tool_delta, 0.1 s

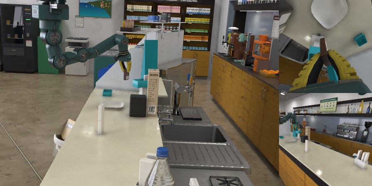R -73 420 2355, 15 94 30, -88 -1 47, 12. Base. Camera 679, 1 24 97, 100 -5 0

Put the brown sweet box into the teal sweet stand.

R472479500507499517494 B500500500
